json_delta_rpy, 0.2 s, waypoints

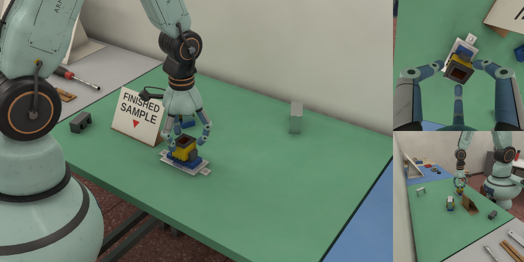R 326 -47 75, -1 0 -100, 99 11 -1, 64, tips 0 -40 147, 35 20 147, -35 20 147. Base. Camera -324 -771 757, 57 60 -56, 71 -70 -2

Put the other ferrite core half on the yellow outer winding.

{"arm": {"position": {"x": -1.9, "y": 4.0, "z": 35.0}, "rotation": {"roll": 0.0, "pitch": 0.0, "yaw": 0.5}, "index": {"index_x": 0.0, "index_y": 0.1, "index_z": 0.1}, "middle": {"middle_x": -0.2, "middle_y": 0.1, "middle_z": 0.1}}}
